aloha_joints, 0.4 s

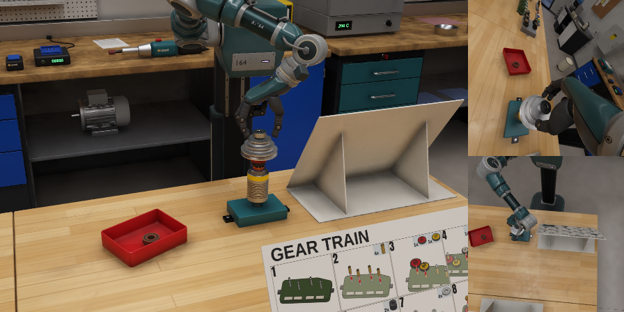R joints 118 10 -126 79 114 -105 163, 543 -80 1089, 0 0 -100, -32 -95 0, 50, tips 14 12 124, 24 76 125, 6 78 125, -10 40 63, -21 40 58. Torso joints 736. Base. Camera 1735 -425 1583, -89 21 -41, 22 97 1
[2.064, 0.173, -2.192, 1.377, 1.988, -1.834, 2.843, 0.52, 0.014, 0.012, 0.124, 0.024, 0.076, 0.125, 0.006, 0.078, 0.125, -0.010, 0.040, 0.063, -0.021, 0.040, 0.058, 0.736, 0.000, 0.000, 0.000]

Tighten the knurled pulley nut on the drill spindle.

[2.098, 0.188, -2.174, 1.391, 1.986, -1.859, 2.810, 0.61, 0.015, 0.005, 0.124, 0.024, 0.088, 0.125, 0.006, 0.087, 0.125, -0.010, 0.040, 0.066, -0.021, 0.040, 0.059, 0.736, 0.000, 0.000, -0.001]
